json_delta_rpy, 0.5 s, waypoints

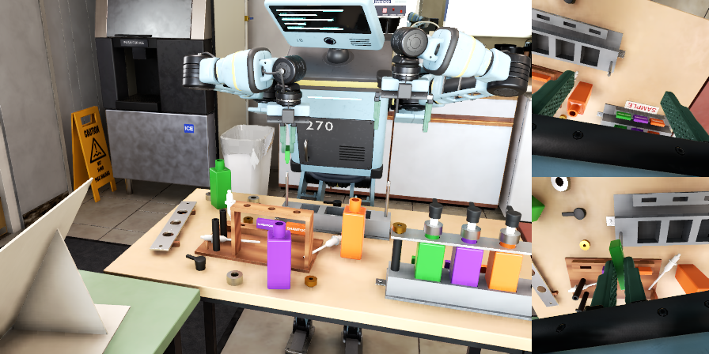R 473 -88 220, 0 -1 -100, -18 98 -1, 11. L 440 201 291, -1 0 -100, 0 100 0, 110. Base. Camera 1664 152 576, -91 -23 -34, -24 97 0

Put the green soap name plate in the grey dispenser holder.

{"right": {"position": {"x": -49.7, "y": 51.6, "z": -49.6}, "rotation": {"roll": 0.4, "pitch": 0.2, "yaw": 44.4}, "grip": 0.00}, "left": {"position": {"x": 0.3, "y": 0.0, "z": -0.3}}}
